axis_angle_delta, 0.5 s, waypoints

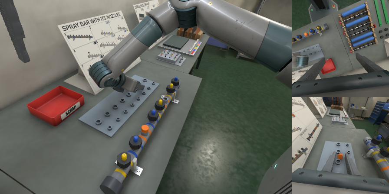R 644 -263 31, 7 -81 -58, -100 -9 0, 37. L 594 222 319, 0 0 -100, 0 100 0, 128. Base. Camera 243 244 470, 45 -65 -61, -77 -63 10

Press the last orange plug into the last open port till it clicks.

right position: 0.0 0.0 0.0; gripper: 0.0
left position: 0.0 0.0 0.0; rotation: 0.83 0.55 0.06 0.1
base: 0.0 0.0 0.0
